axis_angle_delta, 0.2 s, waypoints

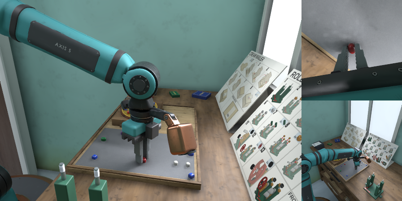R 583 229 32, 0 0 -100, 14 99 0, 16. Camera 858 -190 389, -48 80 -35, 86 52 1

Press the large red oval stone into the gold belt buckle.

position: -0.8 1.2 2.4; rotation: -0.04 0.06 1.00 1.0; gripper: 0.0
